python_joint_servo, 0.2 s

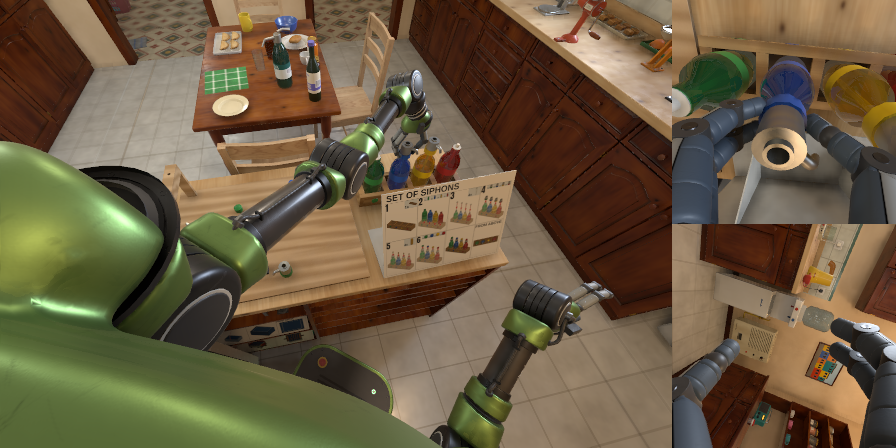R joints 9 -7 122 -34 -92 20, 514 -437 200, 64 -73 -24, 42 7 90, 80, tips 0 -49 146, 12 48 147, -12 48 147. L joints -4 63 34 28 -72 128, 810 122 215, -4 5 -100, 60 -80 -6, 32, tips 0 25 144, 12 -23 146, -12 -25 146. Torso joints 693. Base. Camera 97 30 835, 47 24 -85, 45 -89 0
right.servo_j([0.152, -0.117, 2.125, -0.596, -1.611, 0.341])
right.gripper.move(0.080)
right.move_thumb(0.000, -0.049, 0.146)
right.move_index(0.012, 0.048, 0.147)
right.move_middle(-0.012, 0.048, 0.147)
left.servo_j([-0.075, 1.092, 0.586, 0.493, -1.265, 2.237])
left.gripper.move(0.032)
left.move_thumb(0.000, 0.025, 0.144)
left.move_index(0.012, -0.023, 0.146)
left.move_middle(-0.012, -0.025, 0.146)
torso.move(0.693)
base.move(0.000, 0.000, 0.000)

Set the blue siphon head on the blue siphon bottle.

right.move_thumb(0.000, -0.048, 0.146)
right.move_index(0.012, 0.049, 0.147)
right.move_middle(-0.012, 0.049, 0.147)
left.servo_j([-0.076, 1.092, 0.583, 0.493, -1.262, 2.235])
left.gripper.move(0.017)
left.move_thumb(0.000, 0.005, 0.137)
left.move_index(0.012, -0.008, 0.141)
left.move_middle(-0.012, -0.009, 0.141)
